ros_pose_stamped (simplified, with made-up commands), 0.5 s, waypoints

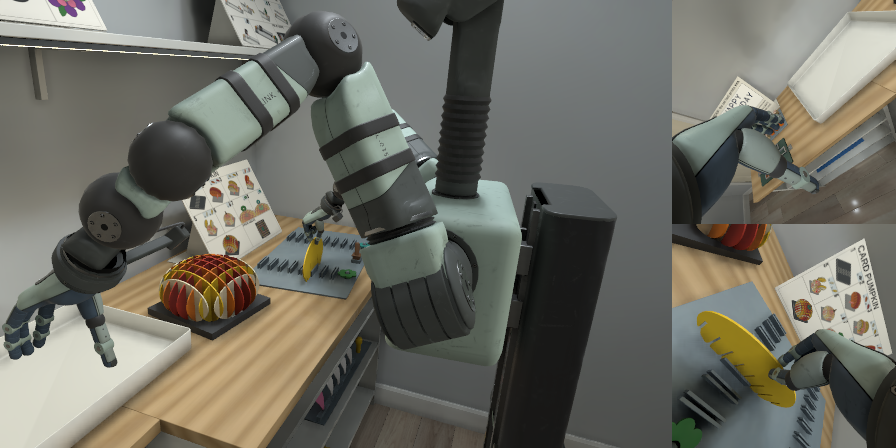R 450 -571 108, -3 -17 -99, 100 2 -3, 0, tips 13 33 104, 15 44 106, 6 37 58, -8 34 52. L 440 349 298, 0 0 -100, -100 0 0, 81, tips 13 10 103, 18 -89 104, 3 -89 105, -11 -90 102. Base. Camera 49 712 607, 24 -92 -31, -96 -27 4
right_pose: {position: {x: 0.4501, y: -0.5713, z: 0.1076}, orientation: {x: 0.698, y: 0.711, z: -0.068, w: 0.050}}
right_gripper: {position: 0.0000}
right_thumb: {thumb_x: 0.0130, thumb_y: 0.0330, thumb_z: 0.1044}
right_index: {index_x: 0.0148, index_y: 0.0441, index_z: 0.1057}
right_middle: {middle_x: 0.0056, middle_y: 0.0368, middle_z: 0.0582}
right_ring: {ring_x: -0.0082, ring_y: 0.0337, ring_z: 0.0523}
left_pose: {position: {x: 0.4396, y: 0.3489, z: 0.2983}, orientation: {x: 0.707, y: -0.707, z: -0.001, w: 0.000}}
left_gripper: {position: 0.0806}
left_thumb: {thumb_x: 0.0126, thumb_y: 0.0103, thumb_z: 0.1033}
left_index: {index_x: 0.0177, index_y: -0.0890, index_z: 0.1043}
left_middle: {middle_x: 0.0034, middle_y: -0.0895, middle_z: 0.1053}
left_ring: {ring_x: -0.0105, ring_y: -0.0901, ring_z: 0.1021}
base: {forward: 0.0000, left: 0.0000, turn_left: 0.000}

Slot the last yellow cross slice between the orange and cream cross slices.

right_pose: {position: {x: 0.4493, y: -0.5238, z: 0.1714}, orientation: {x: 0.698, y: 0.711, z: -0.068, w: 0.050}}
right_thumb: {thumb_x: 0.0136, thumb_y: 0.0423, thumb_z: 0.1012}
right_index: {index_x: 0.0159, index_y: 0.0349, index_z: 0.1020}
right_middle: {middle_x: 0.0056, middle_y: 0.0369, middle_z: 0.0543}
right_ring: {ring_x: -0.0082, ring_y: 0.0337, ring_z: 0.0495}
left_pose: {position: {x: 0.4395, y: 0.3490, z: 0.2984}, orientation: {x: 0.707, y: -0.707, z: -0.001, w: 0.001}}
base: {forward: -0.0001, left: -0.0002, turn_left: 0.000}
